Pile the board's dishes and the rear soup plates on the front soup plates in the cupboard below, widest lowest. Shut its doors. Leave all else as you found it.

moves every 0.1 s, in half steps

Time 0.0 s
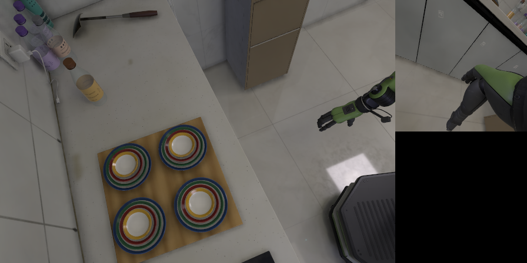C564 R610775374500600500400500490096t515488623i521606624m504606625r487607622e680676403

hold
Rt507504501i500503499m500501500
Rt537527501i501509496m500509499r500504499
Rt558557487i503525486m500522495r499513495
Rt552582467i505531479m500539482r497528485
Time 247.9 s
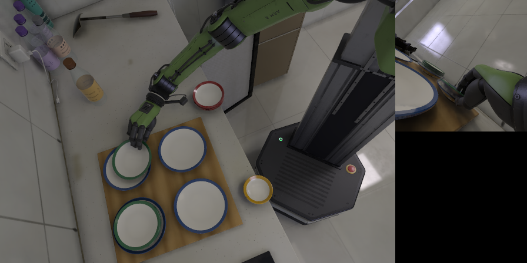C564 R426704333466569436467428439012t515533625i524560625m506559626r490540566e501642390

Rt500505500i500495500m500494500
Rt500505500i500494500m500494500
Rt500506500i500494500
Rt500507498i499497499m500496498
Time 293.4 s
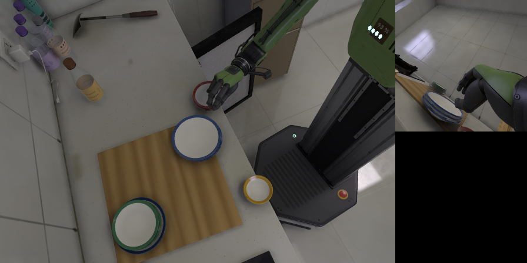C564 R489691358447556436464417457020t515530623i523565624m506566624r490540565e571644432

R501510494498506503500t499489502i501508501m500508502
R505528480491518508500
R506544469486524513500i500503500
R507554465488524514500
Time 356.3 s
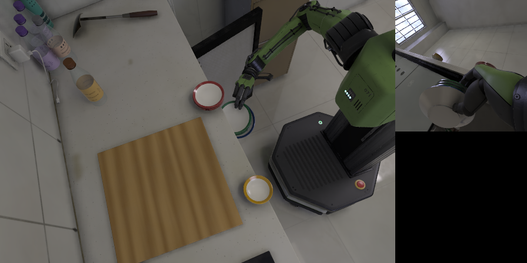C564 R508749389459547421479412458027t516519624i524561625m506561625r490543555e587717472

R407512505497536501500t502529492
R407512505497538501500
R407512505499538502500
R406512504499538502500
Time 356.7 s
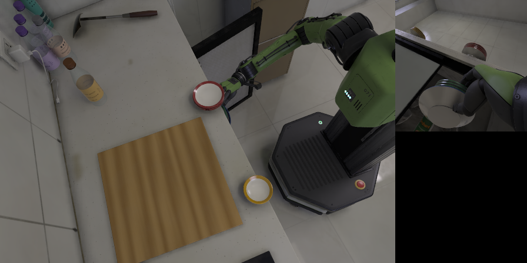C564 R490751391442547433470412464027t515519624i524561625m506561625r490543555e585729463

R404512503499538502500t503529492
R401512503499536502500
R400512502499534502500
R396510500499534502500
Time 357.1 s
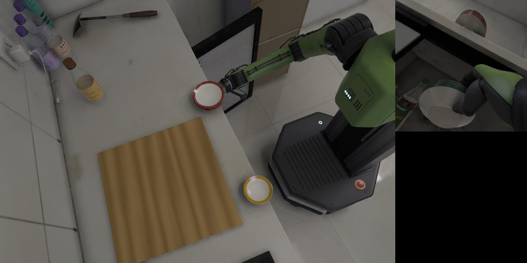C564 R466755393426547453460412475027t515519624i524561625m506561625r490543555e578739449

R393506498500532500500
R392500496502530497500
R391496493504528493500
R392490491503526490500
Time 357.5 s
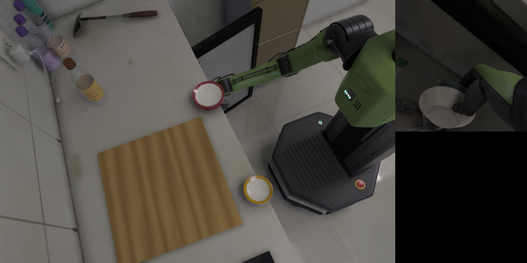C564 R443757393420552471451415482027t515519624i524561625m506561625r490543555e565745434

R395486490504524489500
R413482491503518490500
R434482494503512495500
R462484499501506498500
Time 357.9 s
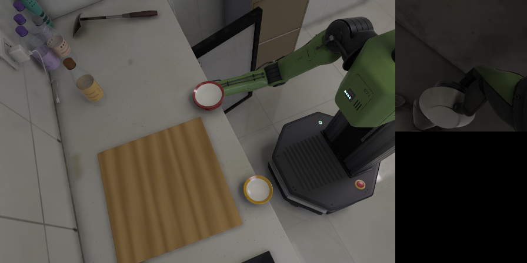C564 R428756392421559481443419487027t515519624i524561625m506561625r490543555e551743422

R486488501500502500500
Rt503531491i498485496m499486495
Rt502522493i498487497
R499506502t501509497i499491498m500493498
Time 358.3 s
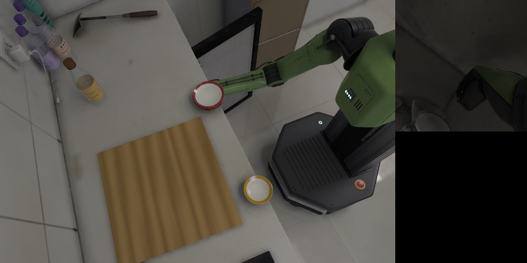C564 R427754392421559482443419487000t517544618i523552623m505549620r490543555e549742421

Rt498488506i501504503m501506505r500498509
R500502500t498491505i501501502m501504505r500497511
R499506502t498494505i501500502m501502504
Rt499502502i500497500m500498501
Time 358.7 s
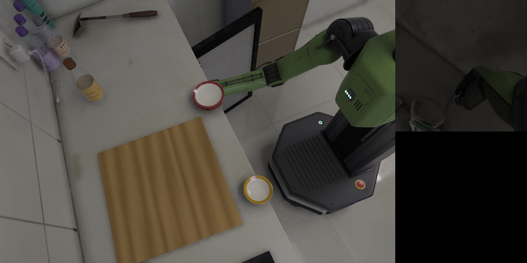C564 R426755392421559482443419487003t515535624i524553625m506553625r490540565e549742420

Rt500505501i500497500
Rt500506500
Ri500499500
Rt501512496i498495498m500495498r500500498
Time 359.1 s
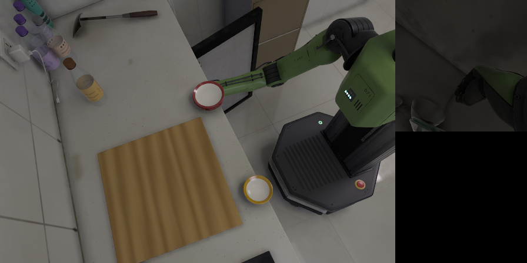C564 R426756392421559482443419487000t515540625i524551625m506551625r490540566e549742420

Rt503522491i497490496m499490495r500500497
R500506500t504529485i496486493m498486492
R500520500t502520491i498490496m499491495r500500497e500516500
R500536500t501510496i498495498m499496498r500500497e500534500
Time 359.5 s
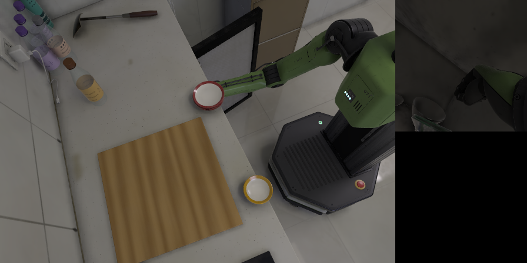C564 R426759392421559482443419487000t516544623i525549625m507549625r490540563e549743420

R500548500t500500499i499500500m499501500e500544500
R500550500t500500499m499501500r500501497e499544497
R500544500e498542499
R500534500e499540502
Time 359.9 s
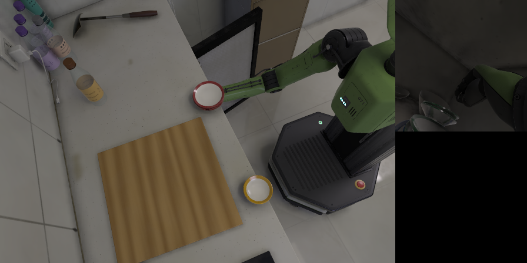C564 R426769392421559482443419487000t515542623i524550625m506550625r490541559e549752420

R500518500r500501500e500532504
Rm500499500
Rr500500501
hold
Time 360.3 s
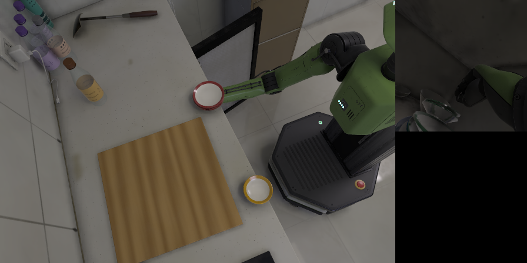C564 R426770392421559482443419487000t515542623i524550625m506550625r490541560e549757420

hold
R491512492503504490500
R481522485504508481500t500499500i500502500m500502500r500500501
R477524480504508477500t500491501i501511502m500511501r500499503
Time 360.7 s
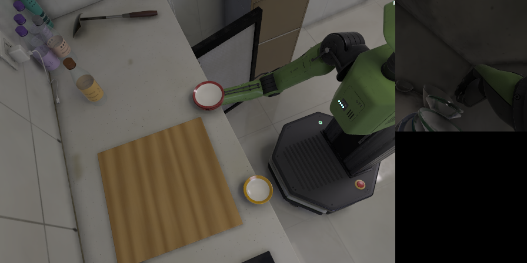C564 R424774390426566486435425488000t515541623i524551625m506550625r490541561e547756417

R479524481503508479500t500483501i501517501m500518501r500499505
R488516489504504486500t500483501i500513500m500518501r500499505
Rt500489501i499511499m501511500
Rt500496500
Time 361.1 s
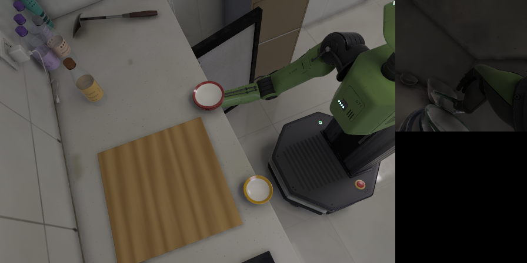C564 R422777389431572490429431489028t515525624i524566626m506569626r490540566e543755413

hold
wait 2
R500498500
R501494498
hold
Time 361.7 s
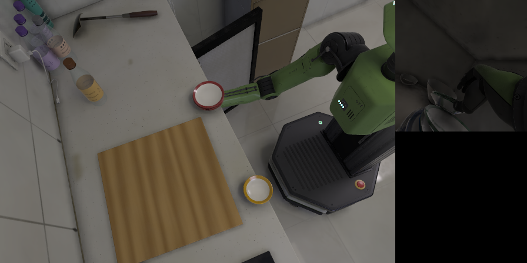C564 R422776388431572490429430489031t515524624i524570626m507570626r490540566e543755413

hold
R500502500
R493510500
R485518498499502497500
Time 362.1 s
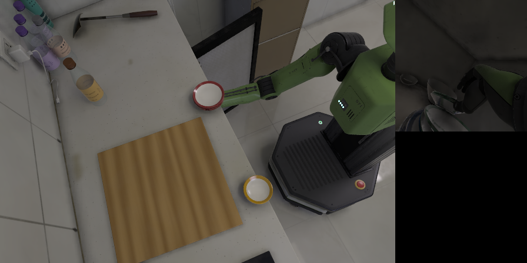C564 R421777388431572490429431489031t515524624i524570626m507570626r490540566e543754413

R483522497
R484522500
R487520499
R489520498501500498500
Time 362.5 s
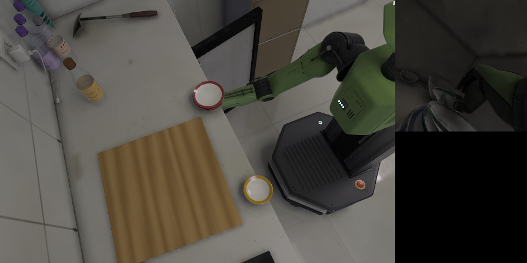C564 R418781388432573490428431490031t515524624i524570626m507570626r490540566e539752410

R489520498
R489516498
R494508499500500500500
R497504501
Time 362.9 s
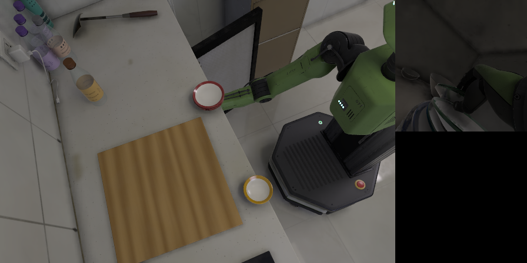C564 R416785388433573491427432490031t515524624i524570626m507570626r490540566e536750407

hold
Rt500504500i500495500m500495500
Rt500505500i500494500m500494500
Ri500494500m500494500
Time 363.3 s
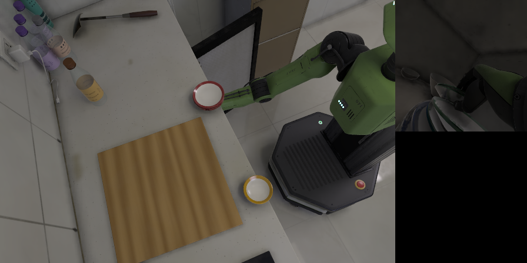C564 R416785388432573491428432490025t515527624i524567626m507566626r490540566e536750407

Rt500504500i500494500m500494500
Rt500504500i500494500m500494500
Ri500494500m500494500
Rt499504500i500493499m500494499
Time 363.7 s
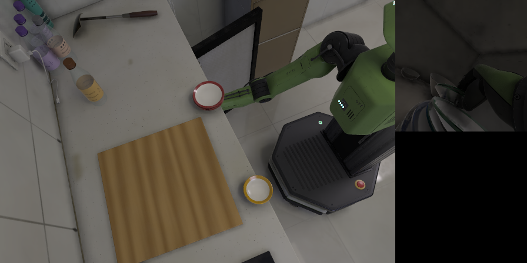C564 R416785388433573491428432490013t516531624i524559626m507559626r490540566e536750407

Rt499504500i500493499m500494499
Rt499500500i500494500m500494500
Rt500501500i500498500m499499500
Rt501508498i499498499m499498499r500500499
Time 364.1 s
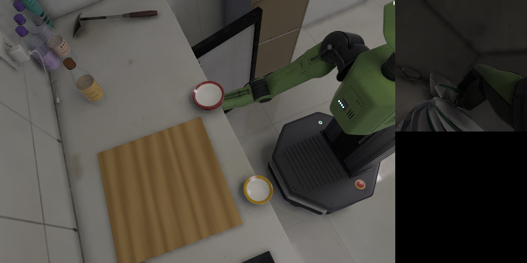C564 R416785388432573491428432490008t515531625i524554626m507555626r490540566e536750407

R500500500t502518494i498496497m499495496r500500497
Rt503525490i498491495m499490494
Rt503524490i498489495m499489493r500500497
Rt502522491i498488495m499488493r500500497
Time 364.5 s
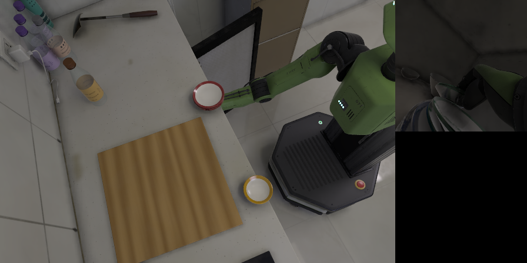C564 R416785388433573491428432490004t515536624i524555625m506555625r490540563e536750407

Ri497488495m499488494
Rr500500497
Rr500501497
hold
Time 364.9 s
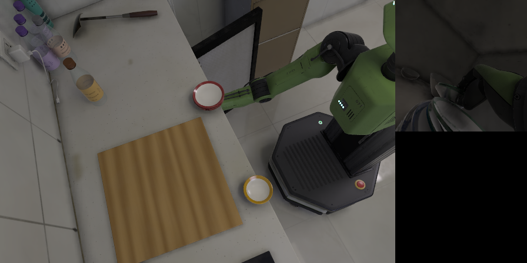C564 R416785388433573491428432490004t515536624i524554625m505555625r490540560e536750407

Rr500501498
Rr500501498
hold
Rr500501498
Rr500501499
Rr500501499
Rr500501500
Ri497488495
Rt502521492
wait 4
Rt502522492
hold
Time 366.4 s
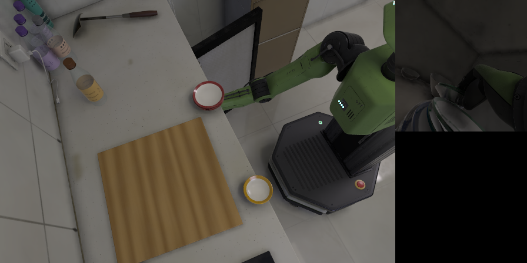C564 R416785388433573491428432490004t514535624i523554625m505555625r490543556e536750407

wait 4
Rt501522491
hold
hold
hold
Rm501488494
hold
hold
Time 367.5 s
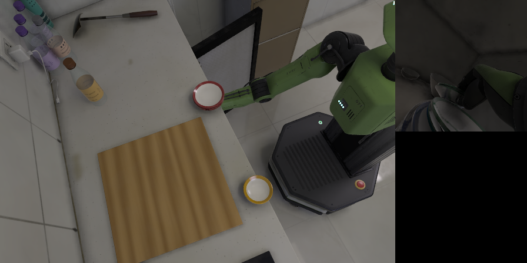C564 R416785388433573491428432490004t514536624i523554625m507555625r490543556e536750407

Rt501521492m498489495
hold
hold
Rt502521492m499488494
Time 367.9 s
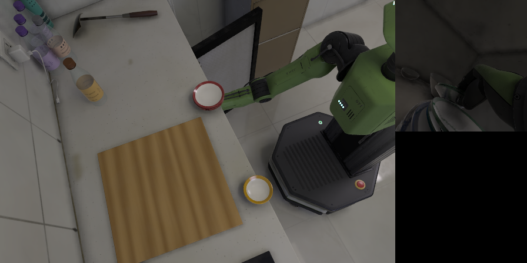C564 R416785388433573491428432490004t514536624i523554625m506555625r490543556e536750407

hold
hold
hold
R504494500m498489494
R507490500
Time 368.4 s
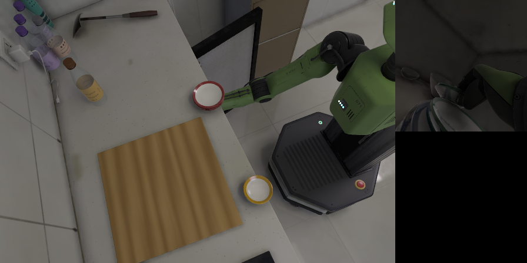C564 R416785388433573491427432490004t514536624i523554625m507555625r490543556e536750408

R512488500
R513486501m499488494
R519478504499498502500m499488493
R523468504499498506500
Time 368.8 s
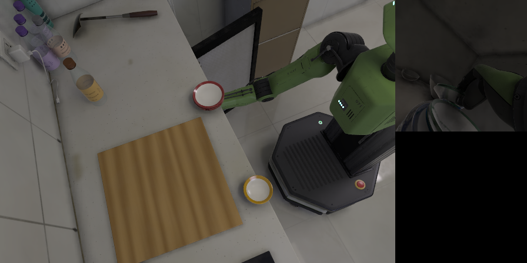C564 R419782388433573490428432489004t514535624i523554625m506555626r490543556e540753410

R527462506499498506500
R526462508499498506500
R527464509499498506500t503521492m500487493
R531470511499496506500
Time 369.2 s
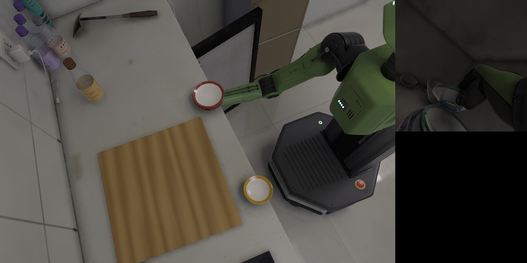C564 R425775390430571488430429489004t513535624i523554625m506555626r490543556e546756416

R532476516499496506500
R535486520499496506500
R532496521500496504500t504521492
R528504516500496504500
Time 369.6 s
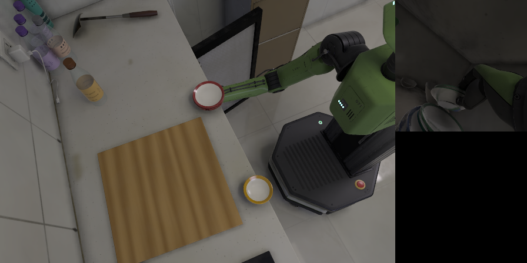C564 R432772394428568486433427487004t513536624i523554625m508555626r490543556e553758424

R522512510500496504500
R515518506
R510518503500498500500t504521492
R509518501m498487492
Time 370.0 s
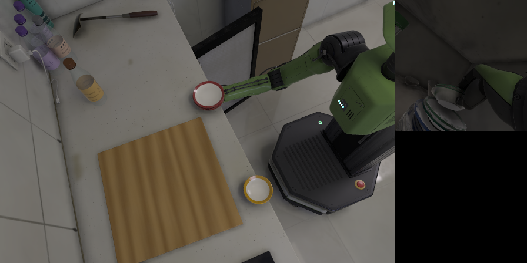C564 R435775395428567485434426486004t514535624i523554625m508555626r490543556e556759426

R509516501501500498500
R508514502502500497500
R506512501500500496500m497488493
R507512500
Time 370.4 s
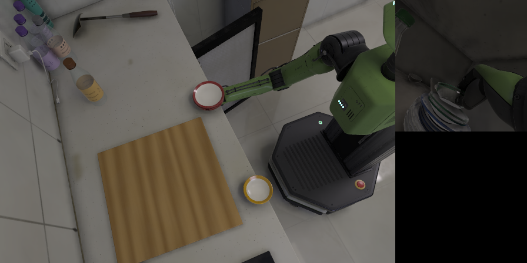C564 R437779395429569485433427485004t515535624i523554625m509554625r490543556e558759426

R504508500501500498500m497489494
Rt503522491
hold
hold
R502500501499500497500
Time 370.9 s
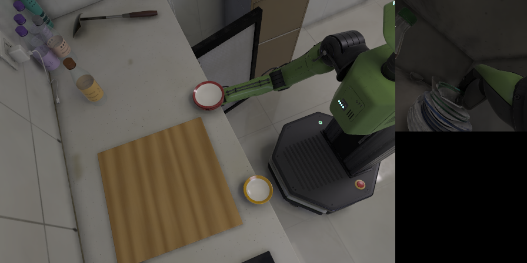C564 R438780395430569485432428485004t515535624i523554625m507554625r490543556e558759426

R503502499500502496500t502517494i498492497m498492496
Rt501506499i499497499m499497499
Rt500499500i500501500m500501500
Rt500498500i500502500m501502500
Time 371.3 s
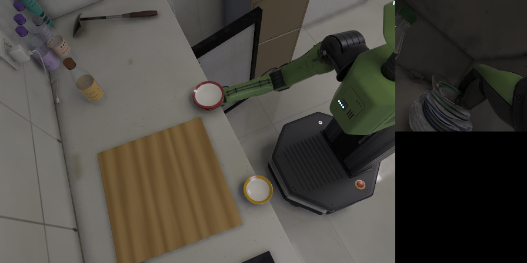C564 R438781395431571486431429486006t515533625i523554625m506554625r490543556e558760426

Rt500498499i500504500m501504500
Rt500499499i500504500m501504500
hold
hold
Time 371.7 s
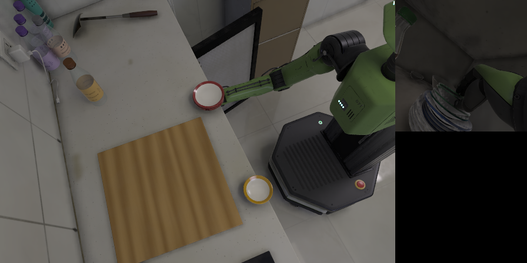C564 R438781395431571486431429486015t514528624i523558625m508558625r490543556e558760426

Rt501498499i500505500m500506500r500499502
R506496501t501497499i501507500m499507500r500499505
R510494503r500499505
R514492504500498500500r500499505
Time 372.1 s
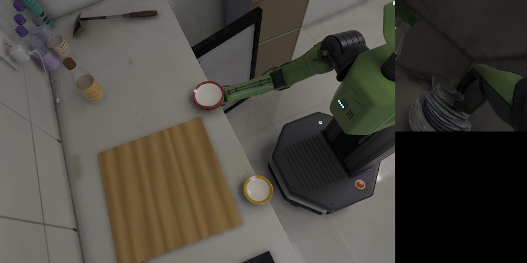C564 R439780396431571486431430486024t515524624i523564625m507564625r490542559e559760427

R515490502t500501500m499502500r500499505
R519488504500500496500t500502501r500499504
R522482506502504489500t500503501r500499503
R520472505504508486500
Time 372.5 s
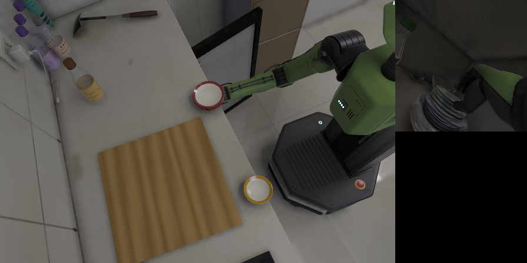C564 R442778396432572486429431486026t515525624i524566625m506567625r490541565e562759431

R518470505503510483500
R510480503503508488500
R504492500
hold
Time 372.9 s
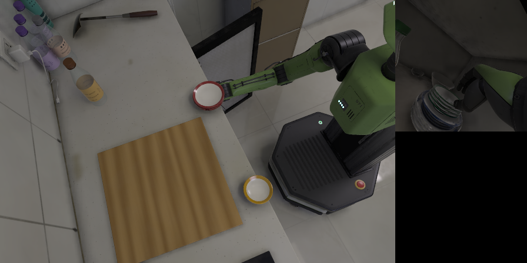C564 R446773397439579491422438489024t516527624i524566625m506567625r490540566e562759432

R500500500
R501502498t499495500i500505501m500504501
R506508485499494506500t499487500i500514501m500513501
R511514469497488512500t500486500i500514500m500513500
R512520463496486514500t500490500
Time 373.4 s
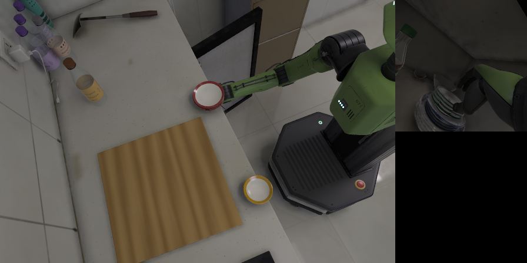C564 R446774395437577489424436486039t515520625i524574626m506574626r490540566e564760431

R511524465496488514500
R505526475497490512500m500501500
R498526487498494511500
R493522496
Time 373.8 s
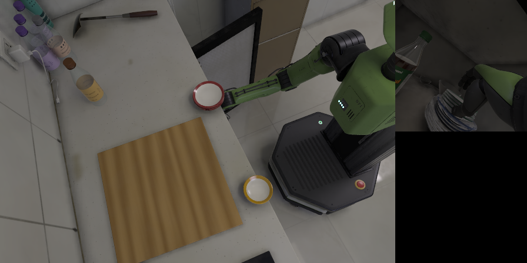C564 R448779389431570482432429482052t515513625i524580625m506580625r490540566e566762427

R491516499498498503500
R492512502498500503500
R492508502
R492506502
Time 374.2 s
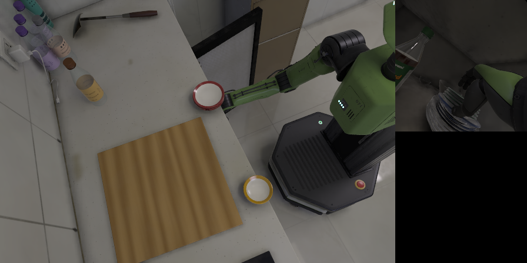C564 R446782389429568481435426482052t515513625i524580625m506580625r490540566e565762425

R492508502
R490508501
R490508501
R490508501500500500500t500501500
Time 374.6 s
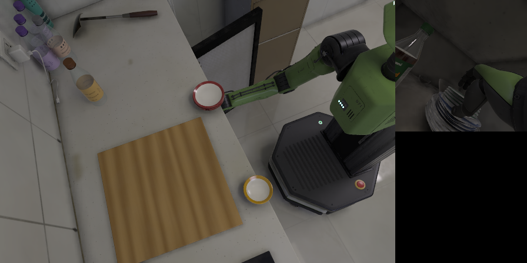C564 R444784389429568481435426483053t515513625i524580625m506580625r490540566e563762424

R492508502
R492508502499500502500
R490506501
R490508501
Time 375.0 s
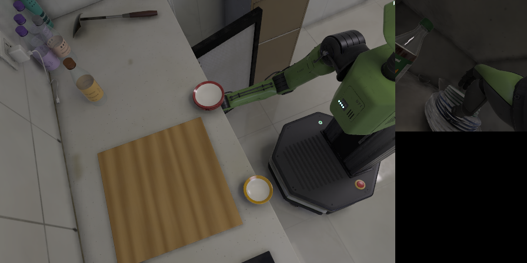C564 R442786390428567481435426483052t515513625i524580625m506580625r490540566e561762423

R493506500
R507494500501500498500
R518480501503500495500
R517460510504504489500
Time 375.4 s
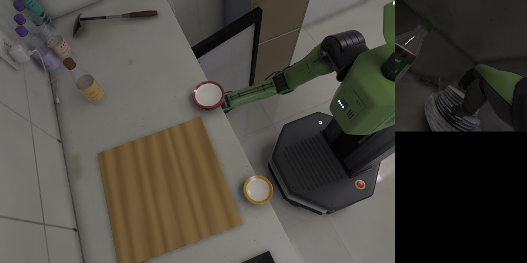C564 R443785390429568482434427483052t515514625i524580625m506580625r490540566e562762424

R510444519503508483500
R503442523502510485500
R502452520503510488500
R501472510502506492500
